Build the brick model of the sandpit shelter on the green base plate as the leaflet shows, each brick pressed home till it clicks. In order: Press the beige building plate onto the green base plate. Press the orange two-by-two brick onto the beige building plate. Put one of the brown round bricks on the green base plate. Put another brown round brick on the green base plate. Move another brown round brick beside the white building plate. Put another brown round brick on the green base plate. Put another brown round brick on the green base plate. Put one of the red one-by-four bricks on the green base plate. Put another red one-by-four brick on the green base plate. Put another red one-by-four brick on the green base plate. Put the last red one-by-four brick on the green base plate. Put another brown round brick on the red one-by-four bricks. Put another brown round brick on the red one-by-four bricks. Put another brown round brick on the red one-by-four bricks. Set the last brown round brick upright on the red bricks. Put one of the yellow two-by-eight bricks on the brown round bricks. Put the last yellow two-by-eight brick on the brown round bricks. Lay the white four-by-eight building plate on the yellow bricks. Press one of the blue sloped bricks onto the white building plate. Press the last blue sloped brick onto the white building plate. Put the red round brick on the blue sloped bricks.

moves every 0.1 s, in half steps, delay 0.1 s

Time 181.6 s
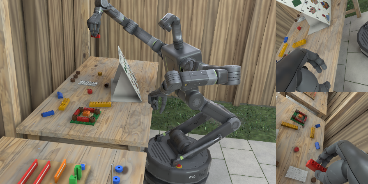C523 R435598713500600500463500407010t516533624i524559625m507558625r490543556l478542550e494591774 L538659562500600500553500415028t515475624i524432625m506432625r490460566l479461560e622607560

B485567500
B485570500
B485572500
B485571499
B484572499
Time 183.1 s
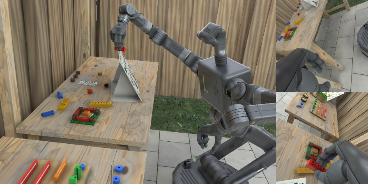C523 R481598632500600500463500407010t516533624i524559625m507558625r490543556l478542550e540592694 L583660481500600500553500415028t515475624i524432625m506432625r490460566l479461560e666607480

hold
hold
hold
hold
hold
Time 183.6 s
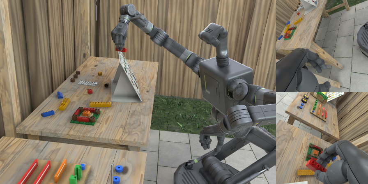C523 R482598631500600500463500407010t516533624i524559625m507558625r490543556l478542550e541592692 L584659480500600500553500415028t515475624i524432625m506432625r490460566l479461560e668607478

hold
hold
hold
R497490495500506500500
R493484483500514500500
R488484468500524500500
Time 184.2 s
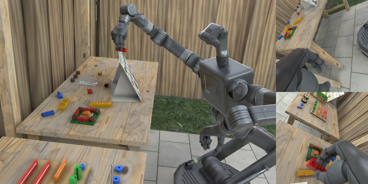C523 R482598630500600500462500407010t516533624i524559625m507558625r490543556l478542550e541591691 L584660479500600500553500415028t515475624i524432625m506432625r490460566l479461560e668607478

R484490461500530500500
R480496454500536500500
R478502450498538501500
R477508446498540501500
R478514448501540502500
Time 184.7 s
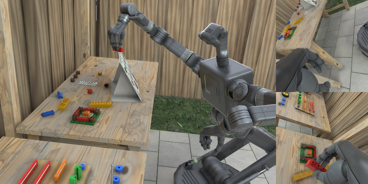C523 R478596620500600500440500420010t516533624i524559625m507558625r490543556l478542550e540587684 L584660479500600500553500415028t515475624i524432625m506432625r490460566l479461560e668607478

R477518449501542502500e497484460
R477522449500540500500e501484458
R476526447498540501500
R476532447498540501500
R477540449500540500500
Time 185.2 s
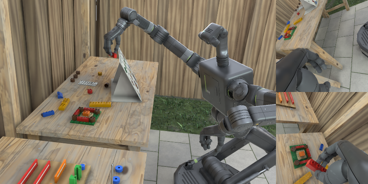C523 R472601607500600500417500444010t516533624i524559625m507558625r490543556l478542550e539584674 L584660479500600500553500415028t515475624i524432625m506432625r490460566l479461560e668607478

R477546449500542500500
R477554449500540500500
R477562449499540503500
R477576449501540502500
R478588448500540500500e491526426
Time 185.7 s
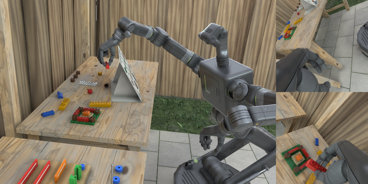C523 R465613594500600500403500475010t516533624i524559625m507558625r490543556l478542550e537585660 L584660479500600500553500415028t515475624i524432625m506432625r490460566l479461560e668607478

R480598454500536500500
R484604461498532501500
R486608469498526501500
R490610476498520501500
R492612482500516500500e489550465
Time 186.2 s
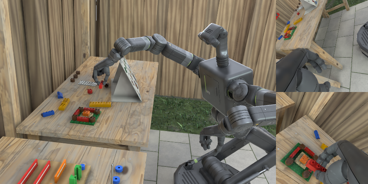C523 R460637582500600500400500504010t516533624i524559625m507558625r490543556l478542550e534594645 L584660479500600500553500415028t515475624i524432625m506432625r490460566l479461560e668607478

R495612487500512500500e490548471
R496596493
R501584497
R500558500501502502500
R501536502
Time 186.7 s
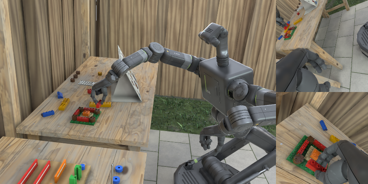C523 R459663579501600500401501512010t516533624i524559625m507558625r490543556l478542550e531605640 L584660479500600500553500415028t515475624i524432625m506432625r490460566l479461560e668607478

R501516502
hold
hold
hold
R499510503498496501500
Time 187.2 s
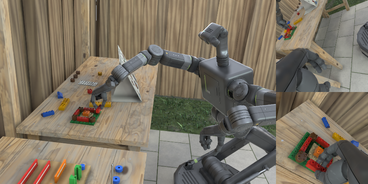C523 R459668579500600501401500513010t516533624i524559625m507558625r490543556l478542550e530608640 L584660479500600500553500415028t515475624i524432625m506432625r490460566l479461560e668607478

R498522504
R498530504498496501500
R499528503
R501526502t501521492
R502524503
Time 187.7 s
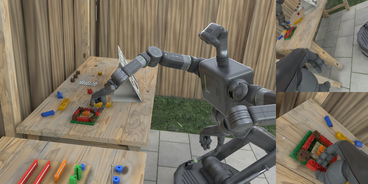C523 R458674579499600500401499511010t516533624i524559625m507558625r490543556l478542550e529611641 L584660479500600500553500415028t515475624i524432625m506432625r490460566l479461560e668607478

R502514503
R501504502
hold
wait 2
R499498503
R495498503
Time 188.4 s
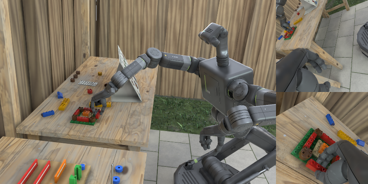C523 R458677579499600500401499511010t515533624i524559625m507558625r490543556l478542550e529613641 L584660479500600500553500415028t515475624i524432625m506432625r490460566l479461560e668607478

R490500503
R490500503
R490500503
R493498504
R495498503
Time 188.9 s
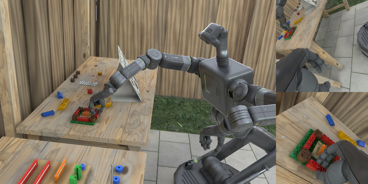C523 R456677579499600500401499511010t515533624i524559625m507558625r490543556l478542550e529614640 L584660479500600500553500415028t515475624i524432625m506432625r490460566l479461560e668607478

hold
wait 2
R502498503
R502500503
R501502502e502498492
R501504502
